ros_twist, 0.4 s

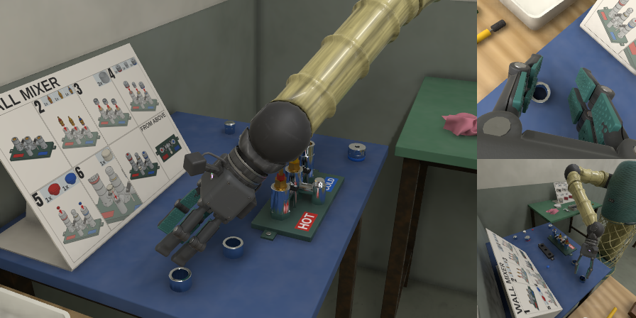R 793 404 928, 52 44 -73, 64 -77 0, 47. Camera 335 876 1390, 52 -73 -45, -82 -58 -1

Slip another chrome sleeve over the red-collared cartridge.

twist: {linear: {x: 0.000, y: 0.039, z: -0.024}, angular: {x: 0.00, y: 0.00, z: 0.03}}
gripper: {position: 0.047}
